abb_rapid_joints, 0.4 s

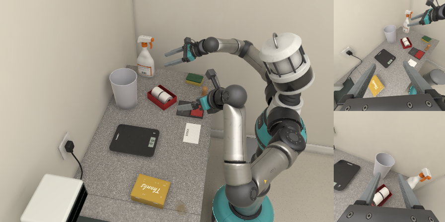R joints 66 65 -44 121 -133 75 30, 526 -262 311, 87 -1 -49, 14 -95 27, 51. L joints 102 59 -47 121 -78 90 23, 367 126 427, 57 -46 -68, -68 -73 -9, 80. Torso joints 271. Camera 314 850 1152, 13 -67 -73, -98 -19 1
T_ROB_R: MoveAbsJ [65.9,64.7,-43.7,120.6,-132.9,75.3,30.4], vmax, fine, tool0;
T_ROB_R: g_MoveTo 50.6;
T_ROB_L: MoveAbsJ [102.3,59.0,-46.6,120.6,-77.9,90.4,23.5], vmax, fine, tool0;
T_ROB_L: g_MoveTo 80.0;
Set_torso [270.7];

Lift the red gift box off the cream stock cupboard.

T_ROB_R: MoveAbsJ [57.7,52.8,-50.9,120.5,-158.7,84.1,51.7], vmax, fine, tool0;
T_ROB_R: g_MoveTo 40.6;
T_ROB_L: MoveAbsJ [102.3,59.0,-46.5,120.6,-77.8,90.4,23.5], vmax, fine, tool0;
